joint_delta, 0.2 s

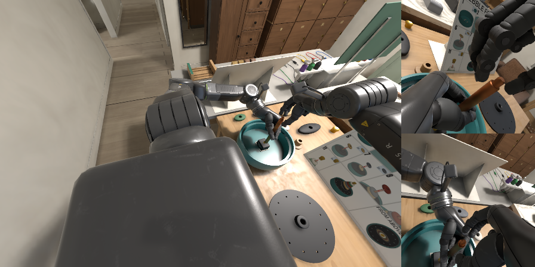R joints 93 -16 -91 68 -99 53 -147, 392 300 227, -12 7 -99, 54 84 0, 36, tips 15 22 125, 24 72 125, 6 72 125, -10 40 67, -22 39 60. L joints 7 63 -18 91 135 -60 -4, 384 275 135, -31 -90 -31, -95 28 14, 0, tips 13 -39 125, 18 -48 125, 6 -45 63, -10 -43 56, -22 -42 51. Torso joints 386. Base. Head 75 56. Camera 10 73 606, 14 53 -83, 96 -26 0

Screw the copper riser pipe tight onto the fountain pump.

R491501491503491490505499t500500500i500500499m500500500r500500500l500500500 Lt505483495i501511496m500500500r500500500l500500500 B500500500
